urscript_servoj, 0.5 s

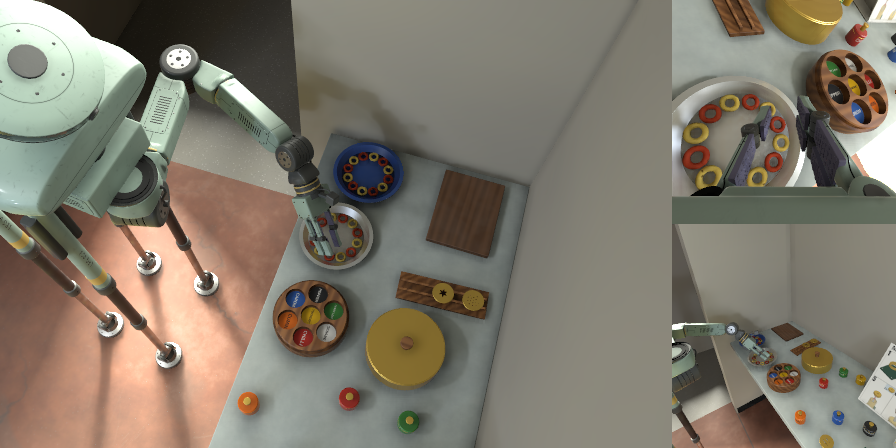R joints -109 94 92 130 69 42 1, 629 146 63, 57 -45 -69, -32 -89 32, 33. Torso joints 618. Base. Camera 883 -435 1473, -17 41 -90, 92 39 1
servoj([-1.9025, 1.6417, 1.6141, 2.2683, 1.2076, 0.7360, 0.0143])
rq_move(186)
set_torso([0.618])
set_base([0.000, 0.000, 0.0000])

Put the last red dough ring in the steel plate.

servoj([-1.9082, 1.6531, 1.5767, 2.2679, 1.1753, 0.7577, 0.0126])
rq_move(101)
set_base([0.000, 0.000, -0.0001])
